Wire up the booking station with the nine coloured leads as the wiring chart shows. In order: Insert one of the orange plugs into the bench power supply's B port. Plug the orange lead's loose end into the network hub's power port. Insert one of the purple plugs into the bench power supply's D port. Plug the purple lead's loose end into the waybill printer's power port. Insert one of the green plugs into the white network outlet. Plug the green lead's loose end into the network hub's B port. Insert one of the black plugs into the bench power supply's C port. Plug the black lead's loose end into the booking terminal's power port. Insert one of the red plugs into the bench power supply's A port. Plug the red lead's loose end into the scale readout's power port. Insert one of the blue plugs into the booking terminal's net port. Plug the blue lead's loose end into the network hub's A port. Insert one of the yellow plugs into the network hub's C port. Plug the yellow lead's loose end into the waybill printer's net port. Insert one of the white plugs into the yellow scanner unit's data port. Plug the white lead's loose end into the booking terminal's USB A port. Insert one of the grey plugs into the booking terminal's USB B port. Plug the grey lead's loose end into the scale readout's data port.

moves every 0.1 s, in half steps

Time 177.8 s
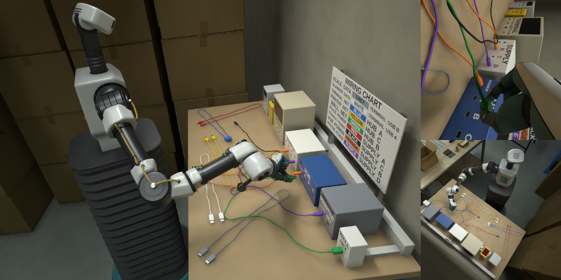C534 R555686453572570505494500600003t515534624i516560626m506545562r490543555l478541551e445652412

R527516509
R525514509499498498500
R513506507
R502500503
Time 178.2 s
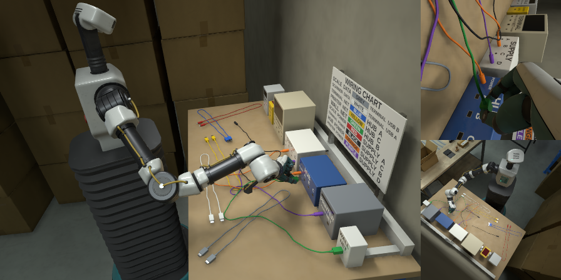C534 R559689455572569505493500600003t515534624i516560626m506545562r490543555l478541551e450657420

hold
hold
hold
hold
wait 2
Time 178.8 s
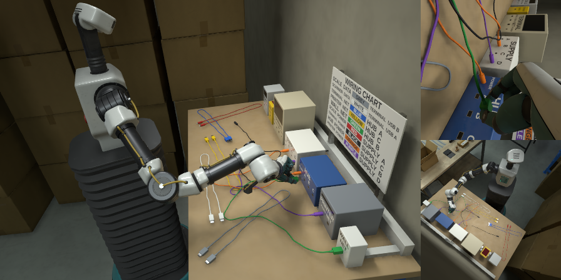C534 R559689455572569505493500600003t515534624i516560626m506545562r490543555l478541551e450657420

hold
hold
R505514503502502503500
R512532506505504506500
R519548508506506508500
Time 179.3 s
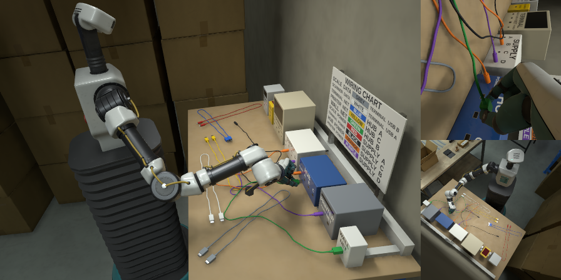C534 R561694455570571506494497600003t515534624i516560626m506545562r490543555l478541551e451659423

R521548507505506506500
R521538504504506505500
R518520504
R511504504t501517494i503481493
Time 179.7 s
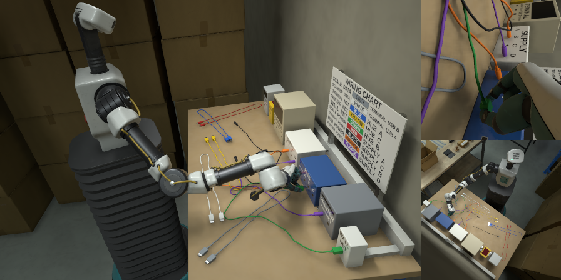C534 R566701456568573505498495600003t515534624i516560626m506545562r490543555l478541551e456662431

Rt501515495i502483494
hold
Ri503483494
hold
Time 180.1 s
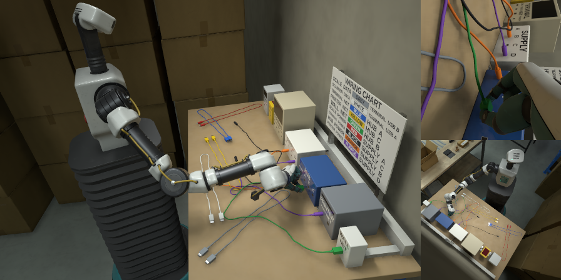C534 R566701456568573505498495600003t515534624i515560626m506545562r490543555l478541551e456662432

hold
hold
R496494501
hold
hold
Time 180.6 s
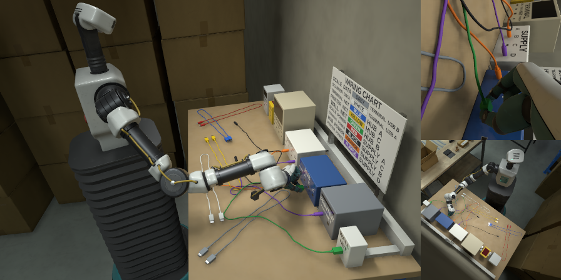C534 R566701456568573505498495600003t515534624i516560626m506545562r490543555l478541551e456662431

hold
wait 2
R500496500
R504498499
R507498502
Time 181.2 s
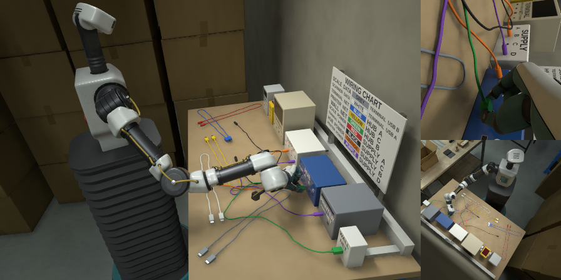C534 R567702455568573505498495600003t515534624i516560626m506545562r490543555l478541551e457661432

R505496503
R504496502
R504496502
R507494502500498497500
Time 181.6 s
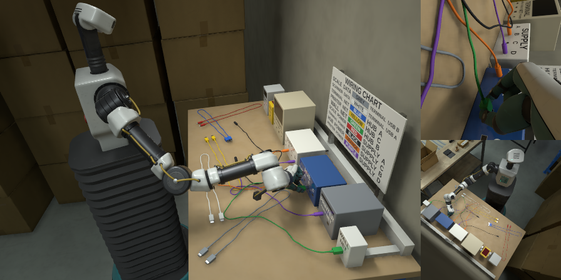C534 R568702456568573505498495600003t516534624i516560626m506545562r490543555l478541551e458661433

R510494503t500518494i503480493
Rt500521493i504477491
R507496499t500524491i505474489
Rt500526489i505471487
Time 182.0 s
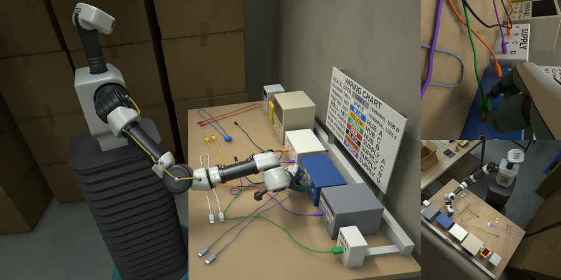C534 R568702456568573506497495600002t517535624i516561626m506545562r490543555l478541551e460661434

Rt500528488i504468485
Rt500530487i506467484
Rt500529487
hold
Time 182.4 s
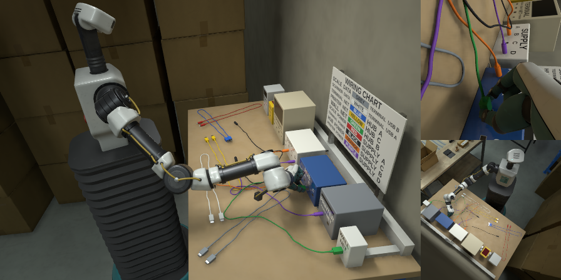C534 R568702456568573506497495600002t516535624i517560626m506545562r490543555l478541551e460661434

hold
hold
hold
hold
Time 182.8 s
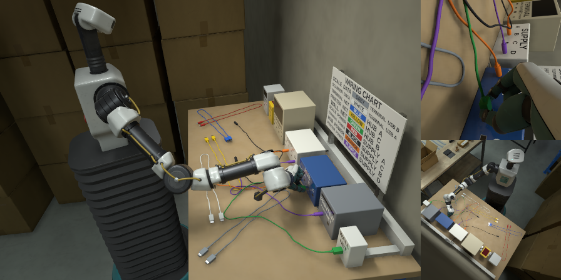C534 R568702456568573506497495600002t516535624i517560626m506545562r490543555l478541551e460661434

hold
hold
hold
hold
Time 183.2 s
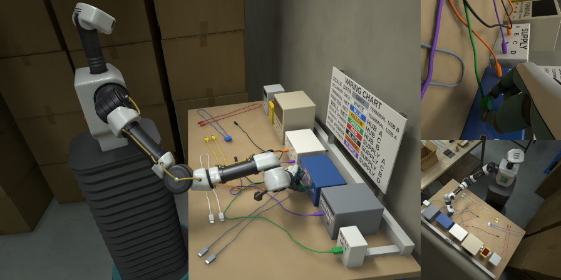C534 R568702456568573506497495600001t515536624i517559626m506545562r490543555l478541551e460661434

hold
R506494501500498500500t504531485i505467482
R507494499500494500500t506533483i506465480
R512494498t506534483
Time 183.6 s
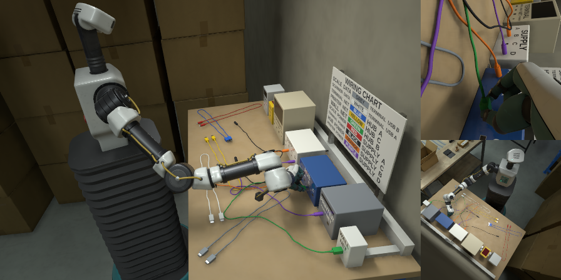C534 R569702456568573508494494600000t515537624i517558626m506545562r490543555l478541551e461660435

R514494499
R516496500499498498500
R516496500
R517496499t498534483i507464480
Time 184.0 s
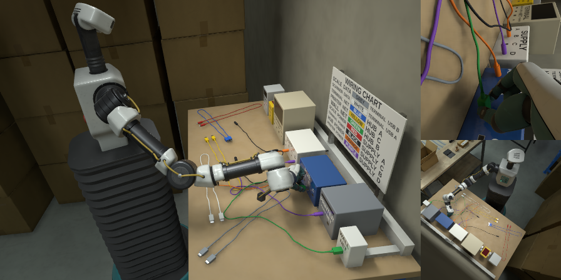C534 R570701456568573509493495600000t521537624i516559626m506545562r490543555l478541551e463659437

R519496498
R519498498t495532484
R520498499t497533483
R522498498
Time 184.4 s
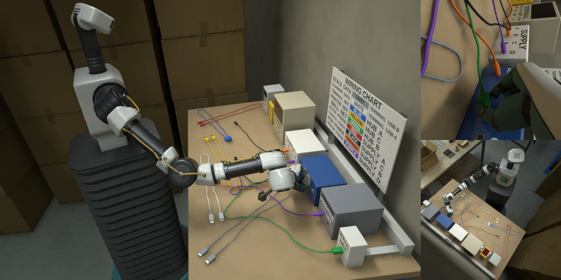C534 R571701456568573509493495600000t525538623i516560626m506545562r490543555l478541551e465658438

hold
hold
Rt491528485
R498498497
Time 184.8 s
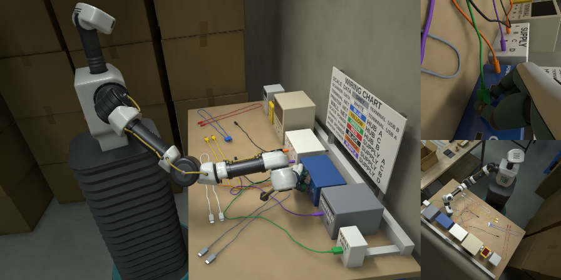C534 R572701456568573509493495600000t530541622i515560626m506545562r490543555l478541551e466657439

R488498497499502498500t489528485
R488500497
Rt487526487i507465481
Rt485519492i505472487m500501499l500501499
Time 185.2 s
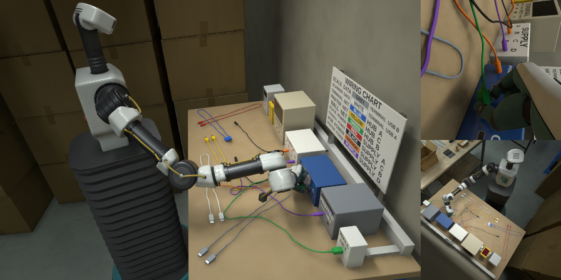C534 R571702455568573508494495600000t529540623i515560626m506545562r490543555l478541551e463658437

Rt484512496i504480492
R494494502i504479492
Rt490517494i503479492
Rt496523491i502476490m500499501r500500501l500500501
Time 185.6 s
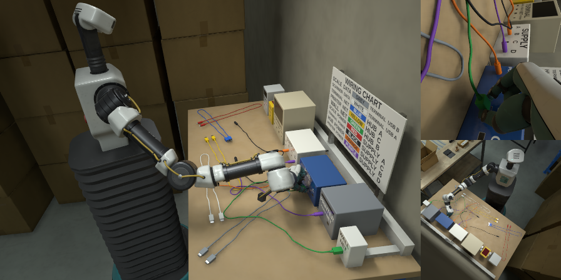C534 R570702456568573508494495600004t517534625i517560626m506546562r490543555l478542550e463659436

Rt501521492i502478491
Rt504525490i501475489
Rt508519493i496481492
Rt509523491i502477491
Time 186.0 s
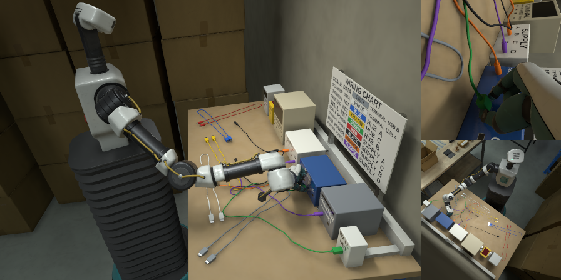C534 R571702456568573508493495600003t517535625i516561626m506545562r490543556l477542551e463659437

Rt506526489i505474489
Rt505530487i506470487
Rt505532485i507467484
Ri506468485
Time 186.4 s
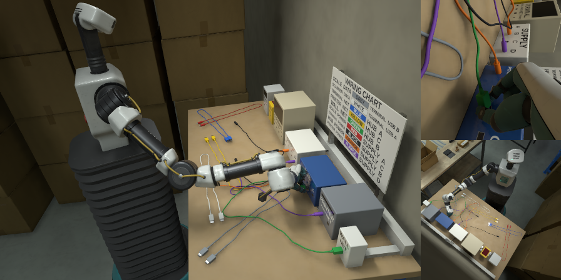C534 R571701456568573508493495600001t523536624i515560626m506545562r490543556l477542551e463659437

Rt499522491i505475490m500501499r500501499l501500499
R497496502t495516495i503480493
Rt494515495
Rm500500501
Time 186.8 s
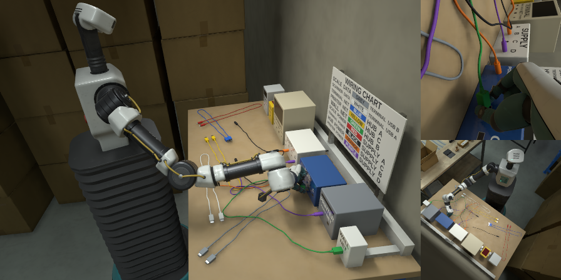C534 R571701456568573508493495600002t524536624i515561626m506546562r490544555l478542550e463659437

R498496501
R501496502
R502496503500502500500
R502494503500506500500t497519493i504478492r500499501l500499501
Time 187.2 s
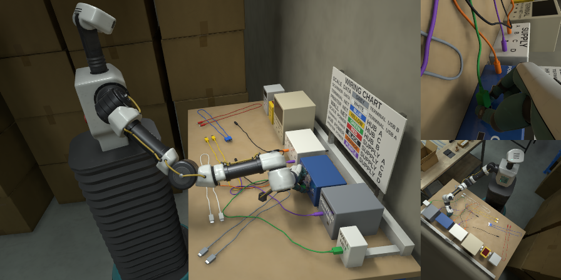C534 R571702456568573508494495600002t524536624i515561626m506545562r490544555l478542550e464658437

R502494503t497522491i505475490
R503494500499498498500t497526489i505472488
R503494498500492497500t497529487i506469485
R502496496502490499500t497531485i507465483
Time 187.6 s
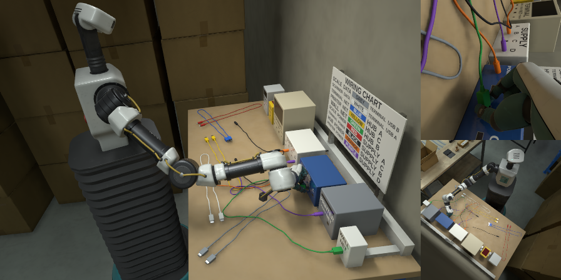C534 R572701456568572509492495600000t526538624i515561626m506545562r490543556l478541551e464658438

R503496498500494500500t497533482i508462479
R503498500499500498500
R501498502499506498500t495532483
R500498503500510500500t493530485
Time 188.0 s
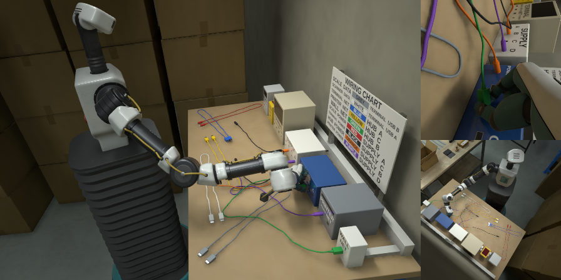C534 R572701456568572509492495600000t528540623i515561626m506545562r490543556l478541551e465657438

R500496503500510500500
R500496500500502500500
R502496499
R504496499499496498500
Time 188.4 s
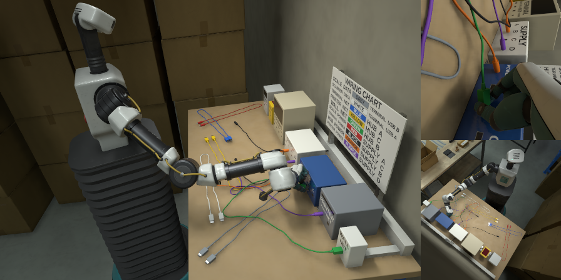C534 R572701456568573508494494600000t528540623i515561626m506545562r490543556l478541551e465658438

R504498499
R507498499499498498500
Rt491530484
hold
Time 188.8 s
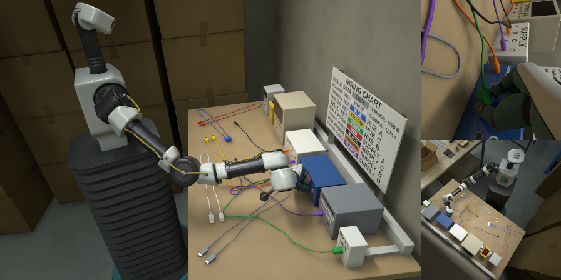C534 R572701456568573509493495600000t529540623i515560626m506545562r490543556l478541551e466657439

R502498499
R492498496
R486498498500502500500
Rt490530485i508462479
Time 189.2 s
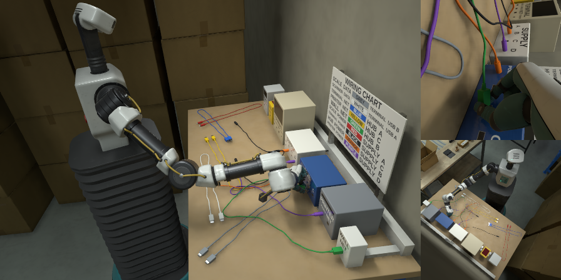C534 R571702456568573508494495600000t529539623i515560626m506545562r490543556l478541551e464658437

Rt488524489i506468484r499501499
Rt486516494i504475490m500500499l500501499
Rt486513496i504479492
Rt491516494
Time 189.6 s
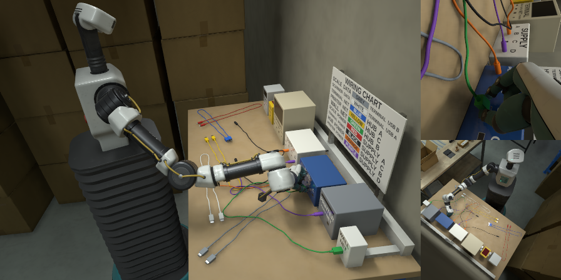C534 R571702456568573508494495600003t515534625i519560627m506545562r489544555l477542550e463659437

Rt501519493i499480492l501500500
R496494501t504511497i500489497
Rt503501500i502499500l500500501
R493494501t502498500i502502500l499500500
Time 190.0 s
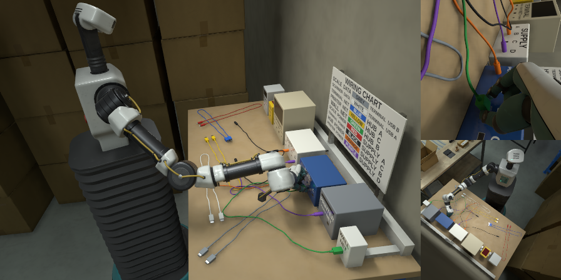C534 R571701456568573508494495600005t515533625i519561627m506545562r489544555l477542551e463659436

Rt501496500i501504500
R493498501498500497500t500492499i500508499m500499503r500499502l500499501
R487498503491500492500i497506499m500499506r501498506l502498504
R482500504490498490500t499496500i497503499r500499504l502498506
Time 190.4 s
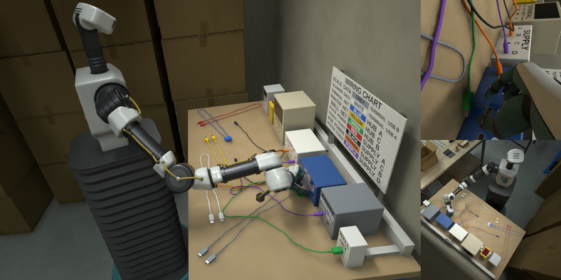C534 R569702456571571506493498600015t516526624i518568626m506544566r490542559l478541553e461660435

Rt499500500i497499499m500500506r500498506l501499503
Ri498499499m500500506r500500503l501498503
Rt500501500i498499500m500500505r500500502l501499503
Rm500499504r500500502l501499503
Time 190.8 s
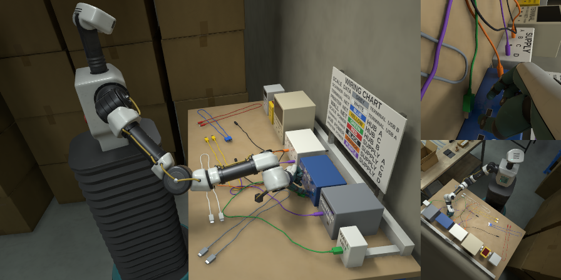C534 R569702456572570505493500600014t515526624i515568625m506544572r490542563l479539557e459661434

Rm500500502r500500502
Rl500500502
R494494502m500500501r500499501
R478496505r500499501
R459496510
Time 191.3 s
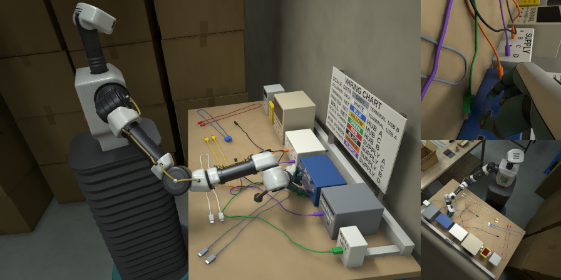C534 R567702456572570505493500600014t515527624i515567626m506543574r490541565l478539560e457662433

R438498528r500500501
R426498551r500500501
R418498570
R414498581
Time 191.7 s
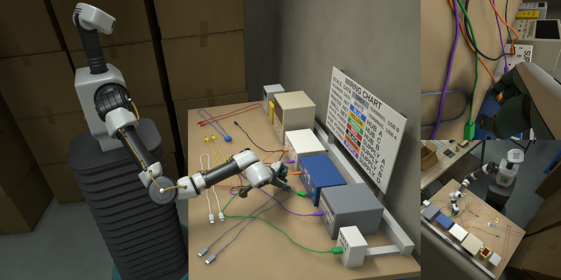C534 R554702465572570505493500600014t515527624i515567626m506543574r490540566l478539560e444666426

R413500584
R413502584
R415506586
R418510583
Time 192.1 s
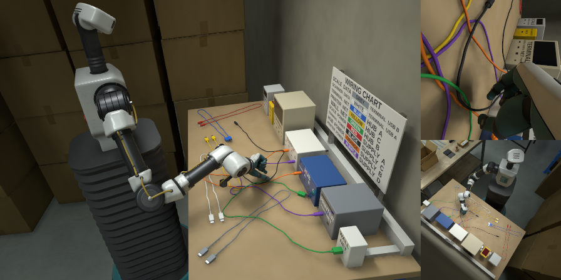C534 R539703480572569505493500600014t515527624i515567626m506543574r490540566l479539560e431675429

R437518563
R463524537
R485524517
R497520505
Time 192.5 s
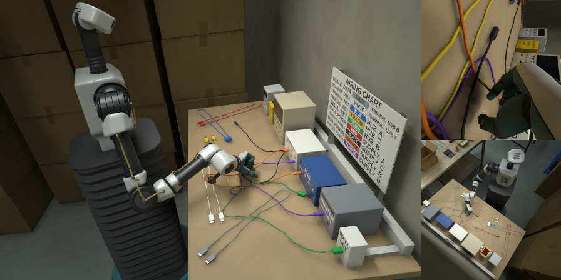C534 R527707491572569505493500600014t515527624i515567626m506543574r490540566l479539560e423682438

hold
R498502501
hold
hold
hold
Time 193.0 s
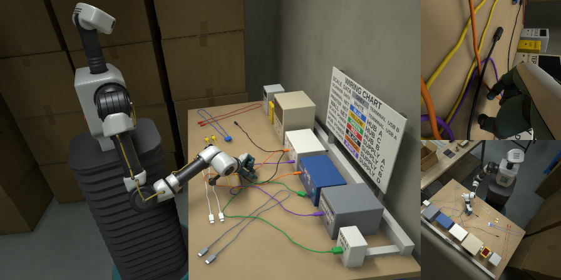C534 R527709491572570505493500600014t515527624i515567626m506543574r490540566l479539560e422682439

hold
R501498502
hold
hold
hold
Rt500498500i500502500
hold
Ri500501500
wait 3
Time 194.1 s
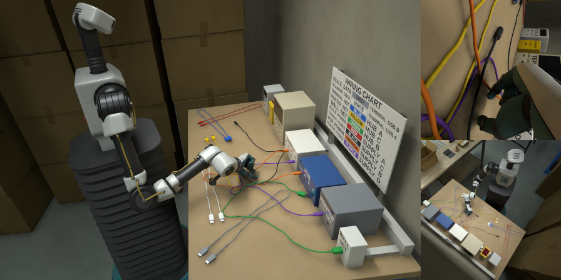C534 R528709491572570505493500600016t515525624i515569626m506543575r490540566l479539560e423682439

R500478503
R500456503
R498444501
R498450501
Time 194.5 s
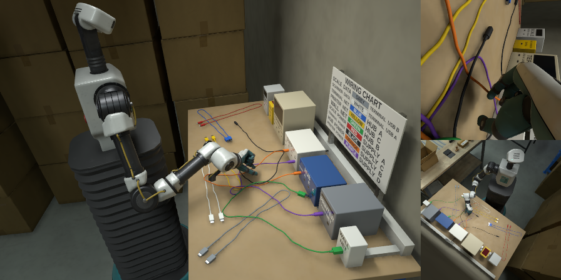C534 R528703491572569505493500600016t515525624i515569626m506543575r490540566l479539560e424681436

R498468501
R500484503
hold
hold
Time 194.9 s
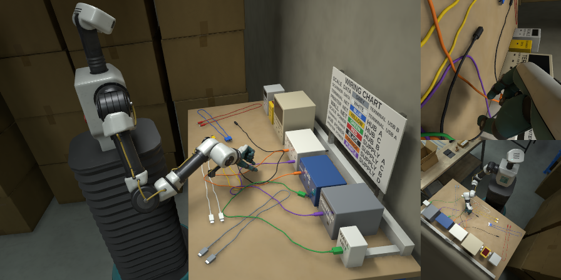C534 R528699491572570505493500600016t515525624i515569626m506543575r490540566l479539560e426680435

R515498490500508500500t500501500i500499500
R533496477500516500500
R553496461500524500500
R564494449499530498500
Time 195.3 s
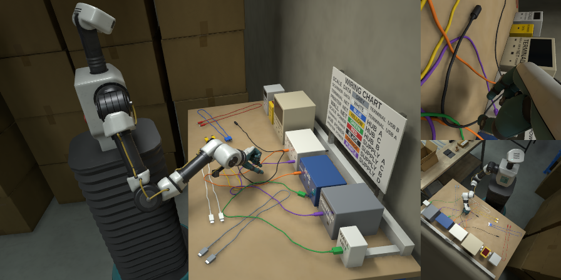C534 R535699484572570497505500600015t515525624i515568626m506543575r490540566l479539560e428679435

R575494440499536498500
R583492437500540500500
R586494434500540500500
R584494436499540498500
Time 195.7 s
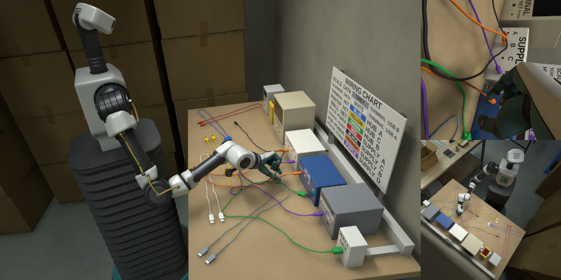C534 R552698470568570478531500595015t515526624i515568626m506543575r490540566l479539560e437678439

R578494441499538498500
R570492447499534498500
R556492458499528498500
R540494470499520498500
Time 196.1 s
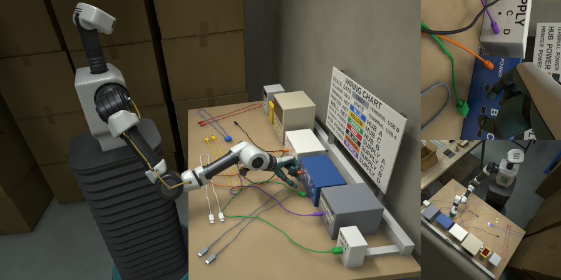C534 R565698459562570464551500586015t515526624i515568626m506543575r490540566l479539560e447676445

R519496485499512498500
hold
hold
hold
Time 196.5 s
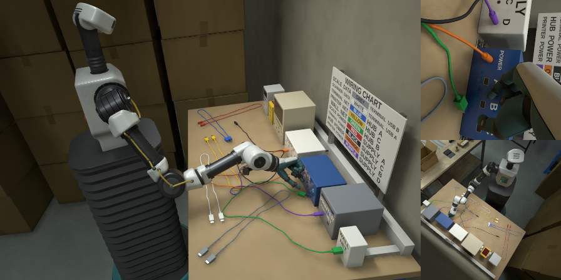C534 R567697458561569461554500584015t515526624i515568626m506543575r490540566l479539560e449675447

R498496501
R501510502500502500500
R504536502500508500500
R504552502500512500500
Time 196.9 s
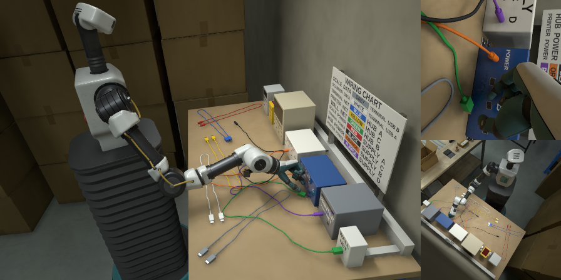C534 R568703458559570459557500582015t515526624i515568626m506543575r490540566l479539560e449676449

R501550502500510500500
R498536501
R497522500
R497510500
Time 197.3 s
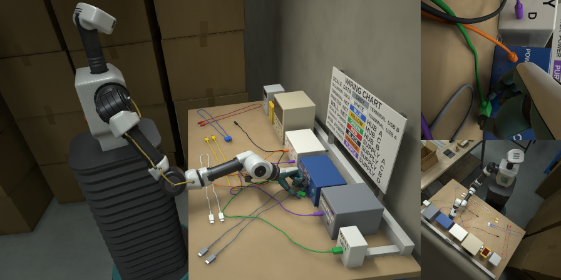C534 R568710457558570457559500580015t515526624i515568626m506543575r490540566l479539560e448678452

R498502501
hold
hold
Rt500505500i500494500
hold
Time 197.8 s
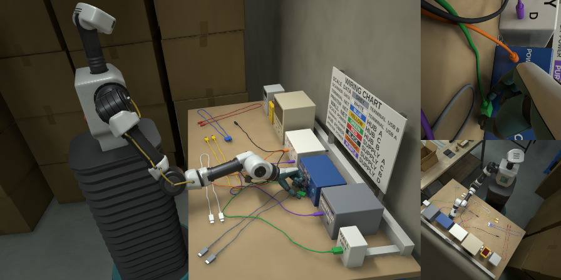C534 R568710458558570457559500580012t514527624i515566626m506543575r490540566l479539560e448678453

Rt501505500i501493500
Rt501505500i501492499
Rt500505500i501492499
Rt500505500i501492500
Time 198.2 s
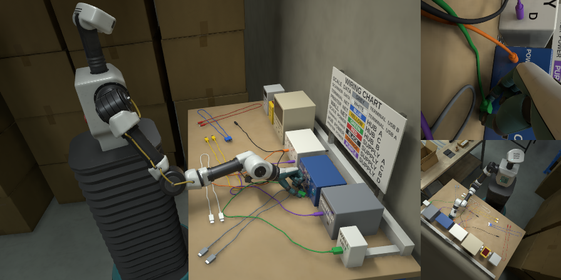C534 R568710458558569458559500580005t515531625i515561626m506543575r490540566l479539560e448678453

Rt501506498i501492498m500500499r500500499l500500499
Rt502517493i503482492m500500497r500500497l501500498
Rt504528488i506472486l501500497
Rt504529487i506471485m500500497r500500497
